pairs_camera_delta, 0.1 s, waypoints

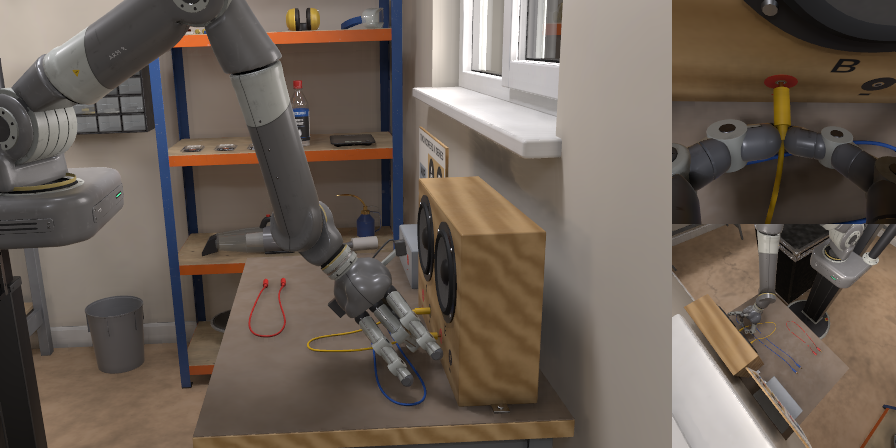R 138 198 1135, 70 71 10, -4 18 -98, 0, tips 0 -14 158, 30 119 161, 0 9 160, -30 120 161. Camera 537, -3 -96 -26

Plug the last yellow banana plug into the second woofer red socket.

position x=+0 y=-1 z=-1 rotation rx=+0.0 ry=+0.1 rz=-0.1 grip=-1 thumb thumb_x=+0 thumb_y=+14 thumb_z=-9 index index_x=+0 index_y=-5 index_z=+4 middle middle_x=+0 middle_y=-21 middle_z=-14 ring ring_x=+0 ring_y=-6 ring_z=+4
